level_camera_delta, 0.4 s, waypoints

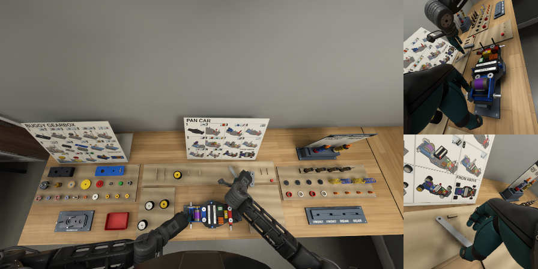R 204 835 60, -1 100 0, 73 0 68, 46, tips 15 16 124, 24 77 126, 6 77 126, -10 40 66. L -93 775 -135, 0 100 0, -82 0 -58, 37, tips 15 -11 124, 15 -83 125, 6 -44 74, -10 -40 66. Base. Head 0 69. Camera 888, 0 93 36, 100 0 0

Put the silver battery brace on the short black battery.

R494506523500524500499t500500500i500501500m500500500r500500500 L501501499500500500499t500500500i500500500m500500500r500500500 B500500500 E499500
